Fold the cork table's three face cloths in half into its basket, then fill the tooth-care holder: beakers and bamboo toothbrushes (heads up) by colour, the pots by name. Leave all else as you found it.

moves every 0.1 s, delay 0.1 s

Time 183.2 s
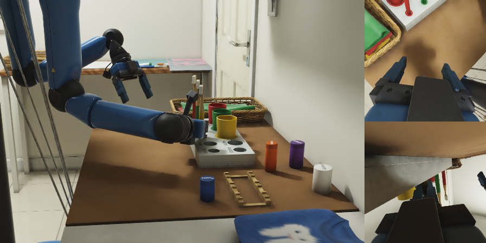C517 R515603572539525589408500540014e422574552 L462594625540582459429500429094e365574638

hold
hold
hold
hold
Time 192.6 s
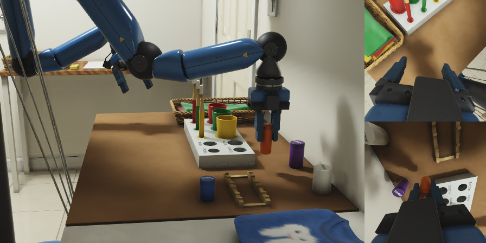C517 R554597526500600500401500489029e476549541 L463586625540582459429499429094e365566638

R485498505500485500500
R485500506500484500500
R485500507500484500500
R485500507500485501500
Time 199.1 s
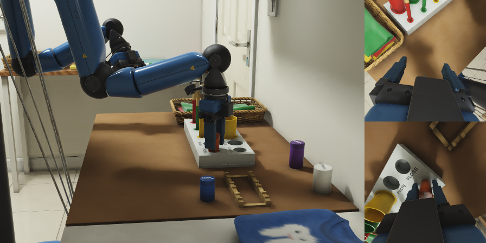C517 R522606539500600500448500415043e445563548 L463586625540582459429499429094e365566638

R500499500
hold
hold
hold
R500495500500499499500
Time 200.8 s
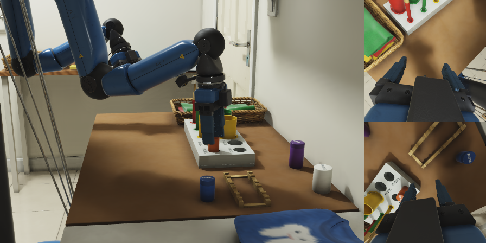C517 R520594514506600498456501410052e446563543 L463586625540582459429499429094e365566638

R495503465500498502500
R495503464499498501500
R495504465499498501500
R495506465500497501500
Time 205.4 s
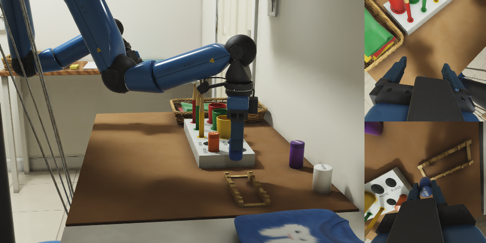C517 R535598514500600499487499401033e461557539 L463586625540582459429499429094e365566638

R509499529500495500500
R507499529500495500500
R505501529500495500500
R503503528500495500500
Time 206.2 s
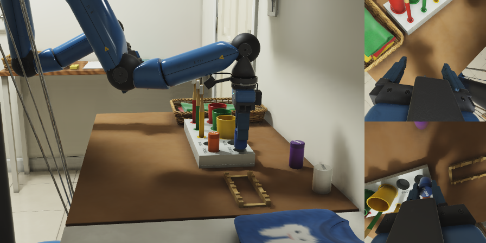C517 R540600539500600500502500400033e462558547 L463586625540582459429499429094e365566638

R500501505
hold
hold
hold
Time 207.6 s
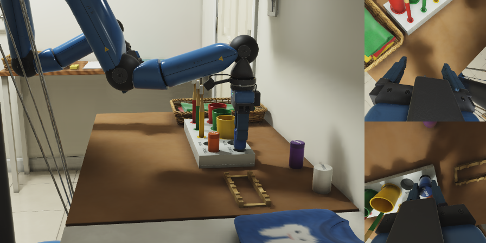C517 R540601541500600500503500400033e462558548 L463586625540582459429499429094e365566638

R500505499
R500505499
R500505500
R500505500
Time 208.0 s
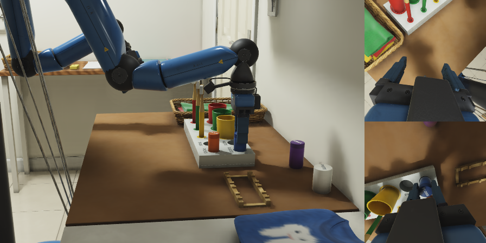C517 R540603541500600500503500400033e461558548 L463586625540582459429499429094e365566638

R500504500
R499504500
R499505500
R500505500
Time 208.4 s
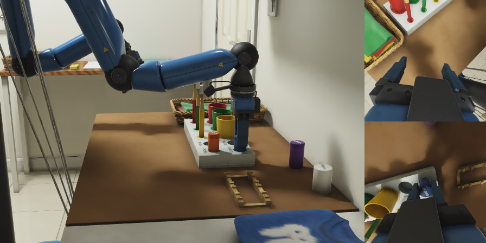C517 R540605541500600500503500400033e461558548 L463586625540582459429499429094e365566638

R501505500
R500504500
R500504500
R500505500
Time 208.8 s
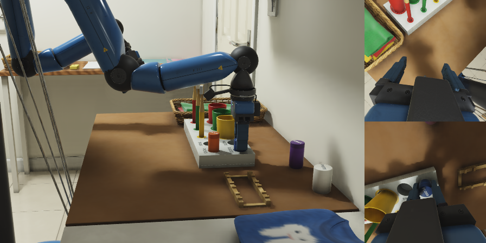C517 R540608541500600500503500400033e461558548 L463586625540582459429499429094e365566638

R500505500
R500504500
R500500500
hold
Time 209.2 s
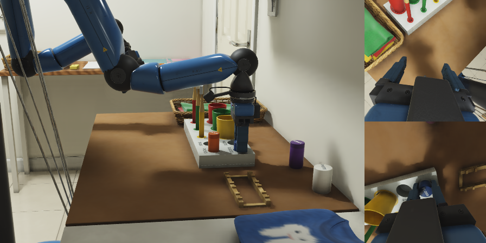C517 R540609541501600500503500400033e461558548 L462586625540582459429500429094e365565638

hold
hold
hold
hold
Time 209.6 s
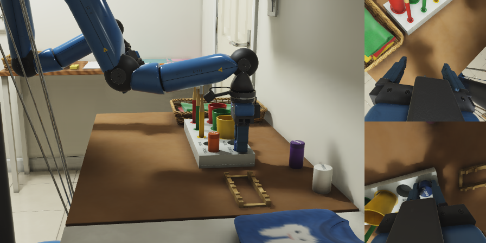C517 R540609541500600500503500400033e461558548 L463586625540582459429499429094e365566638

R500500500500500500515
hold
hold
hold
hold
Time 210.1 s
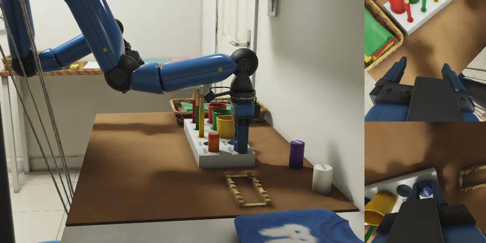C517 R540609541500600500503500400041e461558548 L463586625540582459429499429094e365566638

hold
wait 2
R499495500
R499490500500500500505
R500485500
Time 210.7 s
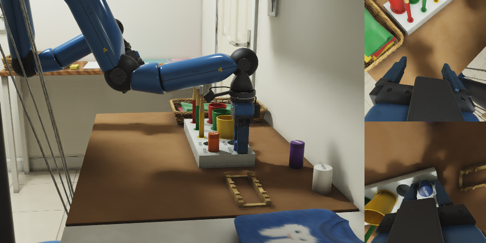C517 R540608541501600500503500400048e461558548 L463586625540582459429499429094e365566638

R502480500500500500507
R509478497500501497500
R518480495500503495500
R525487493500503494500
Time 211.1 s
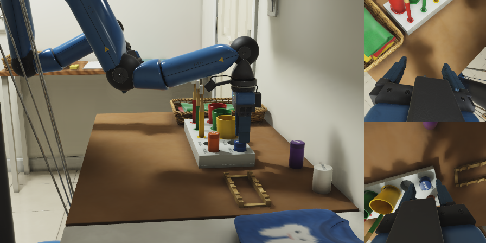C517 R542600540503600500502500400055e462558547 L463586625540582459429499429094e365566638

R530492491500502494500
R532496490500502494500
R533497491500502494500
R532499492500502495500
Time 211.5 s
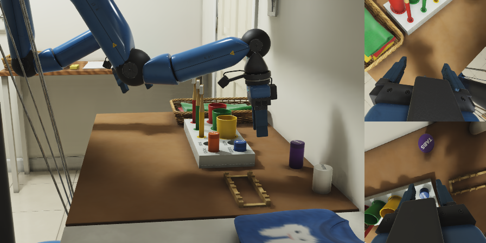C517 R554596537511599500499500400055e470554546 L463586625540582459429499429094e365566638

R532501493500502496500
R532502493499502496500
R531504493499501496500
R524512495500501496500
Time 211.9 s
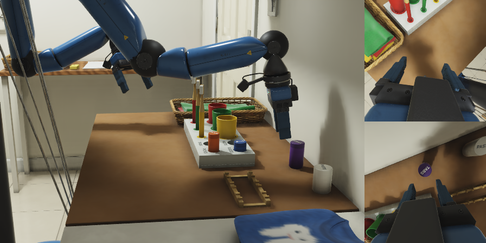C517 R569597533517598499495500400055e480547544 L463586625540582459429499429094e365566638

R517519497500501496500
R508522498
R503521499
R500517500
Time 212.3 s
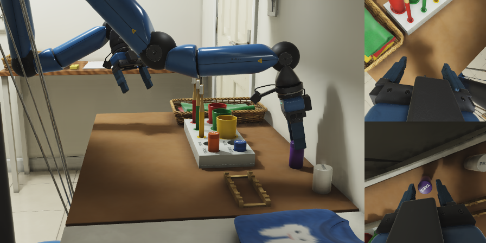C517 R577604532522598499494500400055e485543543 L463586625540582459429499429094e365566638

R499511500
R499506500
hold
hold
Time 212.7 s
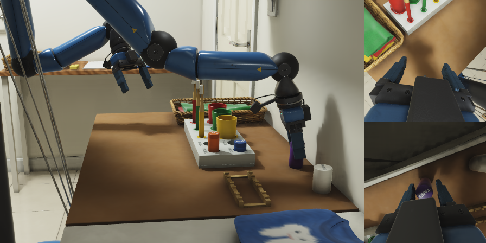C517 R577609532522598499494500400055e485542543 L463586625540582459429499429094e365566638

hold
R500500500500500500492
hold
hold
R499499500500500500492
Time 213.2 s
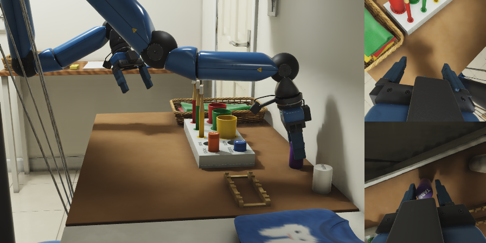C517 R577609532522598499494500400047e485542543 L463586625540582459429499429094e365566638

R499499500500500500492
R500500500500500500492
R500500500500500500492
hold
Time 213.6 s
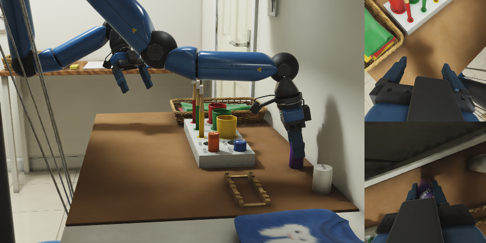C517 R577609532522598499494500400037e485542543 L463586625540582459429499429094e365566638

hold
R500500500500500500492
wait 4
R500496501
R499491501500498500500
R499485501500496500500
R497481502500495500500
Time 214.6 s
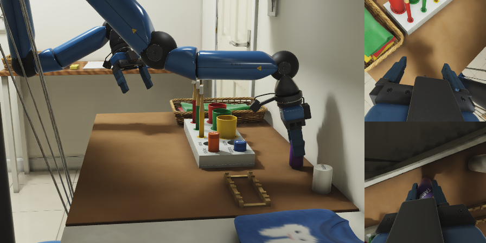C517 R577607532522598499496500400036e485543543 L463586625540582459429499429094e365566638

R495482506500491500500
R493487509500486500500
R492491511500484500500
R491493513500483500500
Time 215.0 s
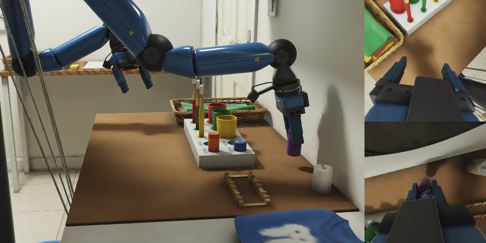C517 R575600534522597502510500400036e482545543 L463586625540582459429499429094e365566638

R489494515500483500500
R488496516500484500500
R488496515500484500500
R487497515501484501500
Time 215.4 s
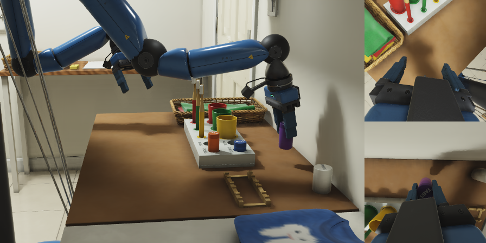C517 R570598541521597508537499407036e478549545 L463586625540582459429499429094e365566638

R487498514501484500500
R487499513500484500500
R487500512500484500500
R488500511500484500500
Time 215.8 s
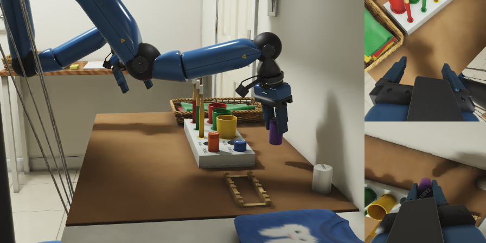C517 R564597547519597513557500418036e475551546 L463586625540582459429499429094e365566638

R488500511500483500500
R488499511500484500500
R487500510500484500500
R487500510500484500500
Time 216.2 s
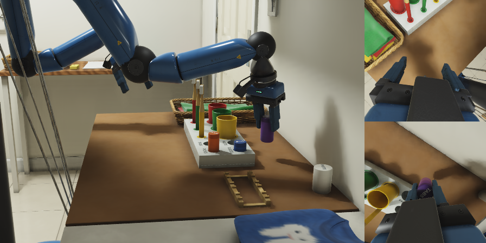C517 R559597552515597517575500434036e472553548 L463586625540582459429499429094e365566638

R486499509500484501500
R484499507500484501500
R482500505500483500500
R479500504500484500500
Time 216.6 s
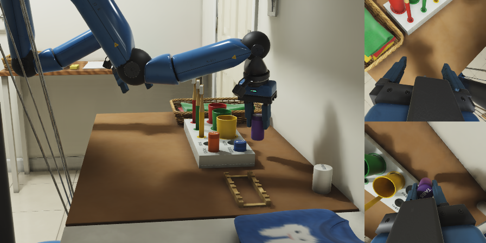C517 R553597556510598520589500455036e468555548 L463586625540582459429499429094e365566638

R475500502500486500500
R471500500500488500500
R469501499500489500500
R469501498500491501500
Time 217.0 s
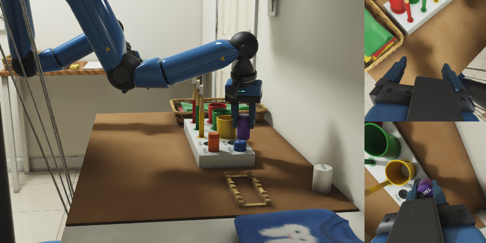C517 R540597556506598521598499478036e458559549 L463586625540582459429499429094e365566638

R469501497500493501500
R470502497500495500500
R473502498
R478501498
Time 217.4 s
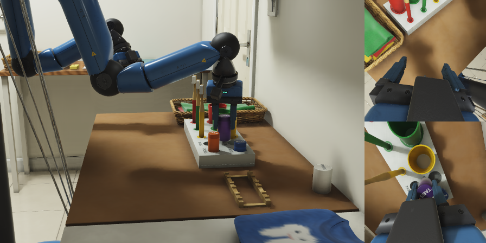C517 R529598555504598522599499487036e450562549 L463586625540582459429499429094e365566638

R484501498
R489501499
R495500499
hold
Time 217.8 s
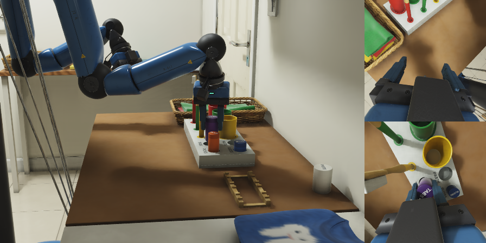C517 R521598555504598522599499487036e443564549 L463586625540582459429499429094e365566638

R500500500
hold
hold
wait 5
R499501500
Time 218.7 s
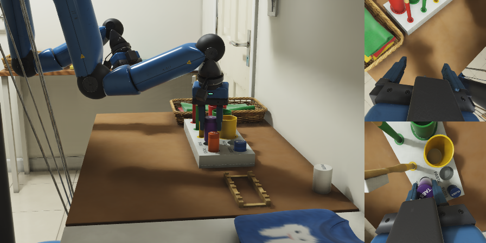C517 R521599555503598522599499487036e442564549 L463586625540582459429499429094e365566638

R499502500
R499503500
R500504500
R500505500
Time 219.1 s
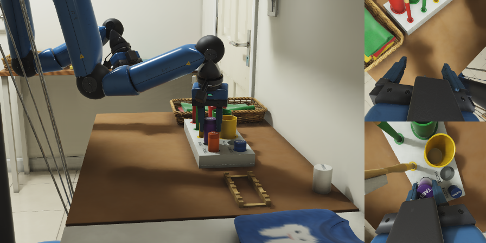C517 R520600555503598522599499487036e442564549 L463586625540582459429499429094e365566638

R500505500
R500505500
R500505500
R500504500
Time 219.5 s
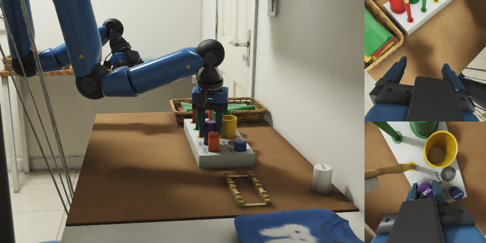C517 R520602555503598522599499487036e441564549 L463586625540582459429499429094e365566638

R500504500
R500505500
R500505500
R500505500
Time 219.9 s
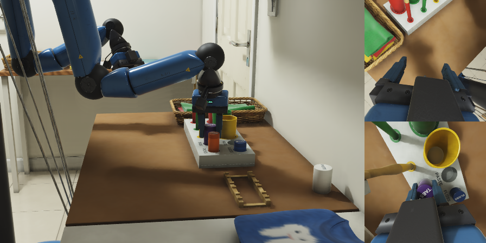C517 R520605555503598522599500487036e441564549 L463586625540582459429499429094e365566638

R499505500
R499505500
R500504500
R500504500
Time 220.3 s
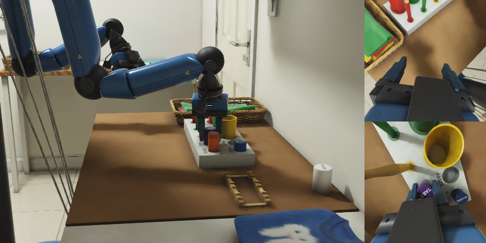C517 R520607555503598522599499487036e440564549 L463586625540582459429499429094e365566638

R500505500
R500500500
hold
hold
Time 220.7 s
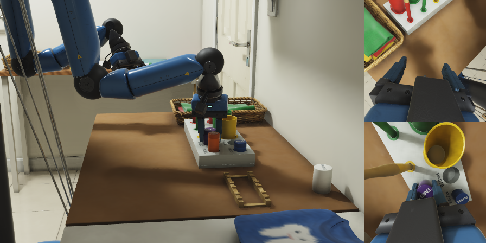C517 R520607555504598522599499487036e440564549 L462586625540582459429499429094e365566638

hold
hold
hold
R500500500500500500514
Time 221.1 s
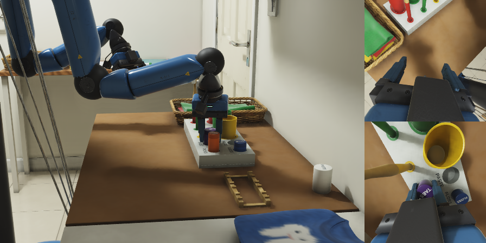C517 R520607555503598522599499487036e440564549 L463586625540582459429499429094e365566638

hold
hold
hold
hold
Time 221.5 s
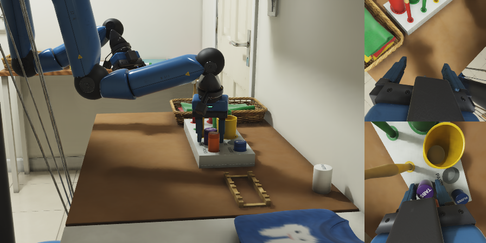C517 R520607555503598522599499487050e440564549 L463586625540582459429499429094e365566638

hold
R499495500
R500489500501501500503
R500482500
R501477499501502500506
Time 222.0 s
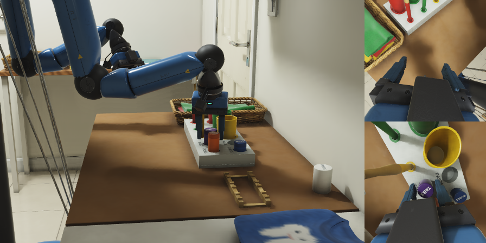C517 R520603555504597523599500486050e441564549 L463586625540582459429499429094e365566638

R504477498502507500500
R509480497503511500500
R518486492502513500500
R527492487502514500503
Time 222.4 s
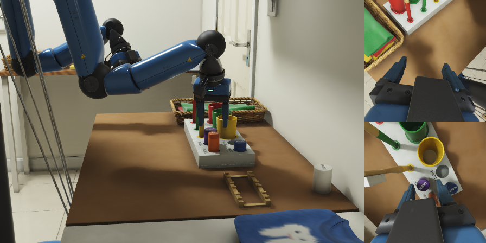C517 R525594553507597525596500472056e445563548 L463586625540582459429499429094e365566638

R532495485502514500500
R533496483502514499500
R531497482501515499500
R528498481501516499500
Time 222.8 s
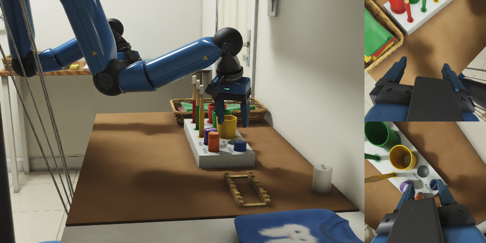C517 R537593547513596526589501454059e454561546 L463586625540582459429499429094e365566638

R526499480501516498500
R524500479501516498500
R522501478500517499500
R521501477500517499500
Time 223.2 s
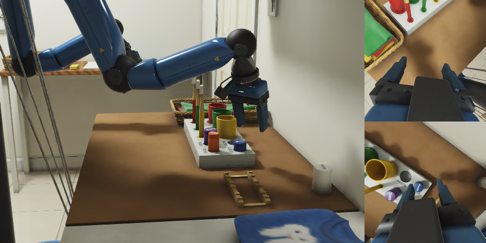C517 R549593538520595523575500434059e461558542 L463586625540582459429499429094e365566638

R520500477500517498500
R519501477500516498500
R519501476501516499500
R519501476501517499500
